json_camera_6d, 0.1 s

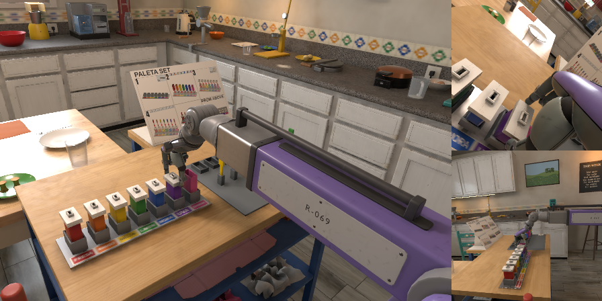R -146 70 914, -5 89 44, -64 -37 67, 35, tips 15 7 123, 15 82 123, 7 33 71, -8 29 66, -17 31 57. Base. Camera 589, 4 -89 -46
{"arm": {"position": [-0.146, 0.070, 0.914], "rotation": [-0.766, 0.249, -0.593, -0.641, -0.372, 0.671], "gripper": 0.035, "thumb": [0.015, 0.007, 0.123], "index": [0.015, 0.082, 0.123], "middle": [0.007, 0.033, 0.071], "ring": [-0.008, 0.029, 0.066], "little": [-0.017, 0.031, 0.057]}, "base": [0.000, 0.000, 0.000]}

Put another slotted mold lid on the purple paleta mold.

{"arm": {"position": [-0.146, 0.070, 0.914], "rotation": [-0.765, 0.249, -0.593, -0.641, -0.372, 0.671], "gripper": 0.040, "thumb": [0.015, 0.006, 0.122], "index": [0.015, 0.087, 0.123], "middle": [0.007, 0.035, 0.080], "ring": [-0.009, 0.031, 0.074], "little": [-0.017, 0.031, 0.064]}, "base": [0.000, 0.000, 0.000]}
